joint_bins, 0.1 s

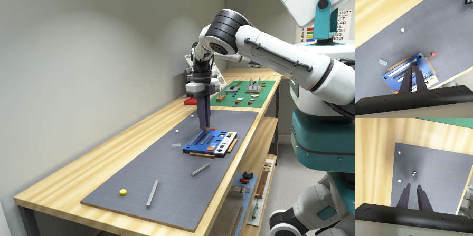R joints 91 53 -76 91 91 -104 -43, 491 -313 73, 0 1 -100, -99 16 1, 23. L joints 119 -3 -114 78 -55 74 37, 441 -62 67, 0 0 -100, -54 -84 0, 11. Torso joints 228. Base. Camera 258 874 408, 28 -91 -31, -96 -27 -8

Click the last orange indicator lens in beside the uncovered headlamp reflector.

127 129 128 111 123 129 110 46 132 125 128 134 132 124 151 0 128 128 128 128
